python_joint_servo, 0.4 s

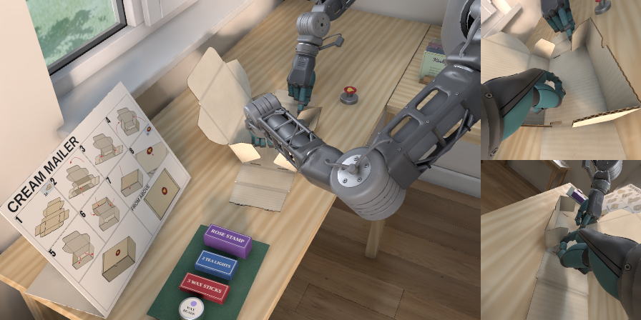R joints 48 63 -84 113 82 -37 -35, 388 -167 35, -2 1 -100, 24 97 0, 0, tips 32 78 95, 29 112 121, 5 40 64, -10 37 59. L joints 43 37 -72 95 67 -51 -27, 462 57 15, -2 6 -100, -24 97 7, 0, tips 32 -78 94, 29 -110 121, 6 -40 64, -10 -38 59. Torso joints 370. Base. Camera 320 1049 873, 16 -74 -66, -98 -19 -2
right.servo_j([0.838, 1.097, -1.464, 1.972, 1.427, -0.639, -0.611])
right.gripper.move(0.000)
right.move_thumb(0.032, 0.078, 0.095)
right.move_index(0.029, 0.112, 0.121)
right.move_middle(0.005, 0.040, 0.064)
right.move_ring(-0.010, 0.037, 0.059)
left.servo_j([0.755, 0.637, -1.256, 1.657, 1.174, -0.890, -0.466])
left.gripper.move(0.000)
left.move_thumb(0.032, -0.078, 0.094)
left.move_index(0.029, -0.110, 0.121)
left.move_middle(0.006, -0.040, 0.064)
left.move_ring(-0.010, -0.038, 0.059)
torso.move(0.370)
base.move(0.000, 0.000, 0.000)

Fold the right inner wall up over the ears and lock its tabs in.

right.servo_j([0.777, 1.268, -1.442, 1.983, 1.566, -0.544, -0.734])
right.move_index(0.029, 0.110, 0.121)
left.servo_j([0.764, 0.619, -1.278, 1.637, 1.122, -0.922, -0.422])
left.move_thumb(0.033, -0.078, 0.094)
left.move_index(0.024, -0.101, 0.124)
